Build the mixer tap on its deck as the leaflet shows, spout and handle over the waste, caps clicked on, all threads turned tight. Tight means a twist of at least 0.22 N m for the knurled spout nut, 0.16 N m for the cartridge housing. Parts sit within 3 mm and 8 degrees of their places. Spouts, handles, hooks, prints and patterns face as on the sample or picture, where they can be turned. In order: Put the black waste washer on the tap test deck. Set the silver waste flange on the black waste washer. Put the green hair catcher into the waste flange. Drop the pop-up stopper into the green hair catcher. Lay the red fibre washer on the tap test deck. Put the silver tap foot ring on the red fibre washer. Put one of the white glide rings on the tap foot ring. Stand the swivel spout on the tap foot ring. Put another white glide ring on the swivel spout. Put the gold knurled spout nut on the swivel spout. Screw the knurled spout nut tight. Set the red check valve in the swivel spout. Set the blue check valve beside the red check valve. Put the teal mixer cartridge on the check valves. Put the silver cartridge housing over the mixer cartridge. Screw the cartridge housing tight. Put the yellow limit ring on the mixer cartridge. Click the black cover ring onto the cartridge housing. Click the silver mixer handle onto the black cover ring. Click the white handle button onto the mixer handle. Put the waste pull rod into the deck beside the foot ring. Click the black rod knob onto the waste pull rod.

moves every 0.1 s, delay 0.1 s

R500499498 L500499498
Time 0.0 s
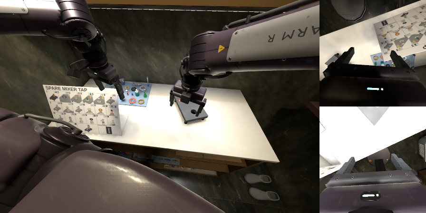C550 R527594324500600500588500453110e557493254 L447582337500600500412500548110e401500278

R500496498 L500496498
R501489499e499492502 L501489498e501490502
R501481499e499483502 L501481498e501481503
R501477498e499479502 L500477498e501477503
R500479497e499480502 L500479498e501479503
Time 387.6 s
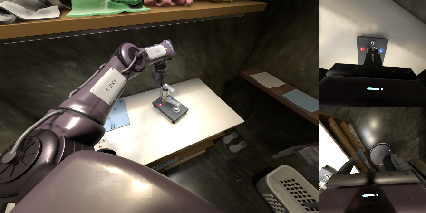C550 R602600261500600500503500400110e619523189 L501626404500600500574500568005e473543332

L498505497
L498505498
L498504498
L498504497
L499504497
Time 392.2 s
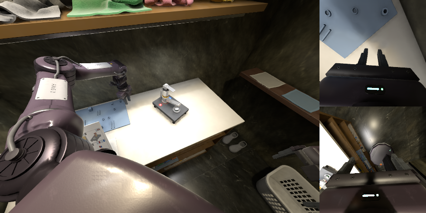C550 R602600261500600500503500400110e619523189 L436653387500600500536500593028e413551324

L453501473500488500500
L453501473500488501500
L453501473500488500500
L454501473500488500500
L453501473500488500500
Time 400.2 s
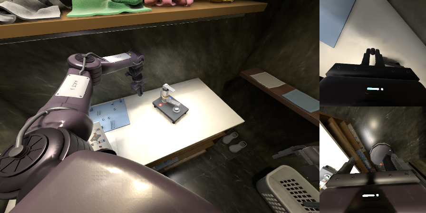C550 R602600261500600500503500400110e619523189 L468640400500600500561500579015e442550335

L543473510500511500500e560490502
L540478506500508500500e559494498
L537483503501506500500e552501493
L534491497e541504493
L530496494e534507493
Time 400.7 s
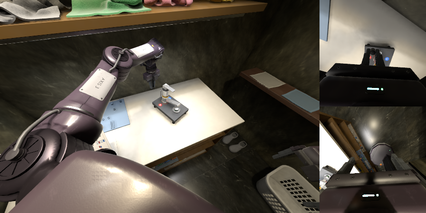C550 R602601261500600500503500400110e618523189 L488629405500600500573500568015e464547334

L524498494e526505493
L518500494e517502495
L512499495e511500496
L506500496e510505497
L502499496e507505498
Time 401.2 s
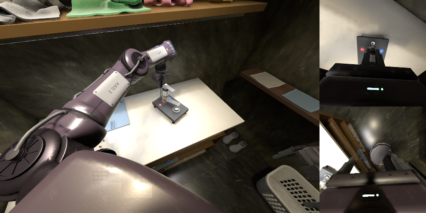C550 R602601261500600500503500400110e618523189 L502627404500600500573500568015e476547331

L499500496e503503499
hold
hold
hold
hold
L497500496
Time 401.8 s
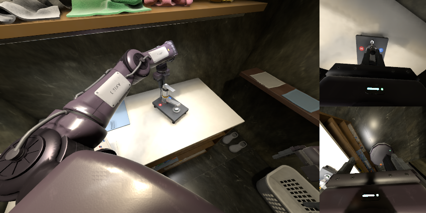C550 R602600261500600500503500400110e619523189 L503627404500600500573500568015e477547331

L496500496
L496499496
L497499496
hold
hold
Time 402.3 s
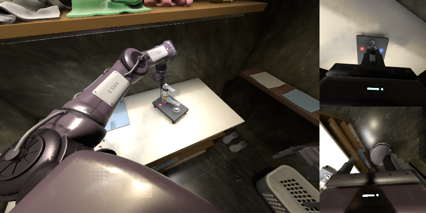C550 R602600261500600500503500400110e619523189 L502628403500600500573500568015e475547332

hold
L498502496
L498504496
L498505496
L498505497
L498505497
L498505497
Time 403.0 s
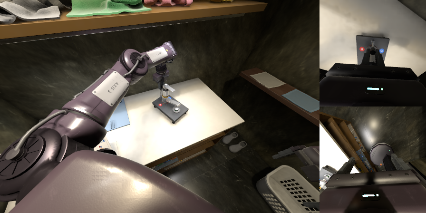C550 R602600261500600500503500400110e619523189 L502630403500600500573500568015e475548332

L498505497
L498505497
L498506497
L498508497
L498510497
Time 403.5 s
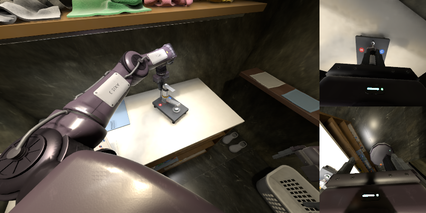C550 R602601261500600500503500400110e619523190 L502632404500600501573499568015e476550333

L498512497
L498514497499501500500
L498516497
L498517497
L498501501500500500500
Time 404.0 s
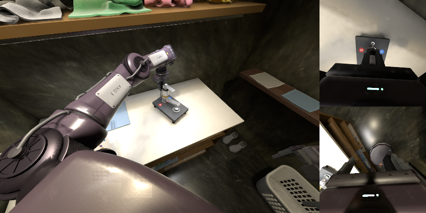C549 R602601262500600500503500400110e619522191 L502632405500600501573499568015e476551333

hold
L498501500
hold
hold
hold
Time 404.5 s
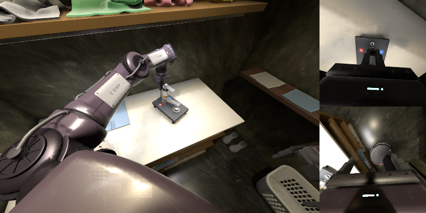C550 R602600261500600500503500400110e619523189 L502632404500600501573500568015e476550332

L498501498500500500510
hold
hold
hold
hold
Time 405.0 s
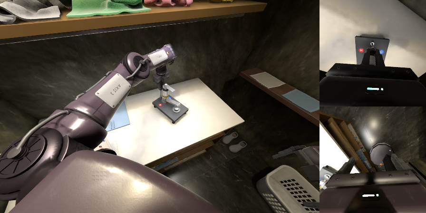C550 R602600261500600500503500400110e619523189 L502632404500600500573500568015e476550332

hold
hold
hold
hold
hold
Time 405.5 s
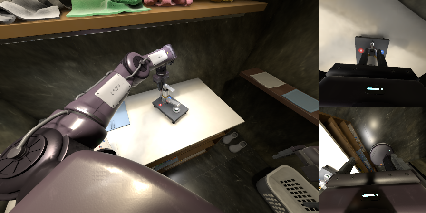C550 R602600261500600500503500400110e619523189 L502632404500600501573500568025e476550332

hold
hold
hold
hold
L498489497500500500535
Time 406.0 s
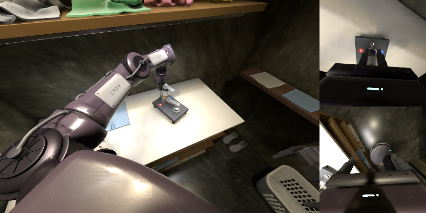C550 R602600261500600500503500400110e619523189 L502632404500600501573500568025e476550332

L497481497
L491485497
L481496498
L467505499
L456511500
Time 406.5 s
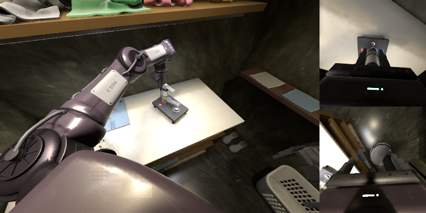C550 R602601261500600500503500400110e618523189 L497627404500600501573500568049e468545334

L451516498
L451519494
L455520490
L459521488
L461521487
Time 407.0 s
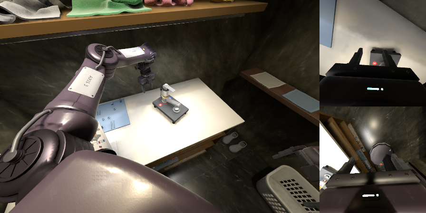C550 R602600261500600500503500400110e619523189 L475636403500600501573500568060e448545335

L464520488
L472516490
L480511493
L488506495
L493503496
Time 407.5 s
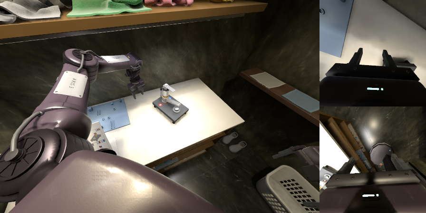C550 R602600261500600500503500400110e619523189 L458646398500600501573500568060e432548332

L497501498
hold
L500499498
hold
hold
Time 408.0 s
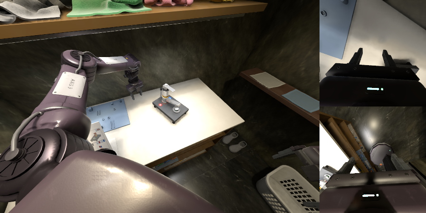C550 R602600261500600500503500400110e619523189 L456647397500600500573500568060e431548332

hold
hold
L501499500
L502498500
hold
L500499499
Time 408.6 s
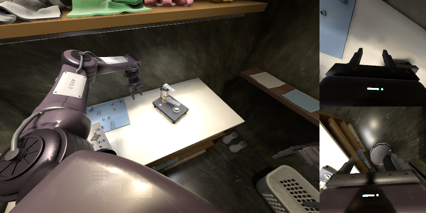C550 R602600261500600500503500400110e619523189 L457647398500600500573500568060e431548332

hold
hold
hold
hold
hold
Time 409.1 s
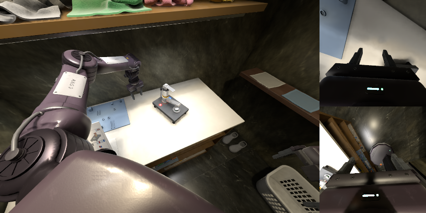C550 R602600261500600500503500400110e619523189 L457647398500600500573500568060e432548332

hold
hold
hold
hold
hold
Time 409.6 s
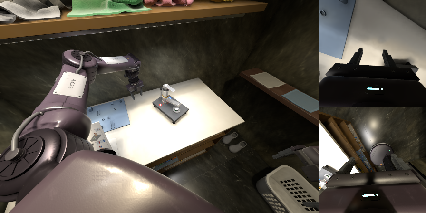C550 R602600261500600500503500400110e619523189 L457647398500600500573500568060e432548332

done
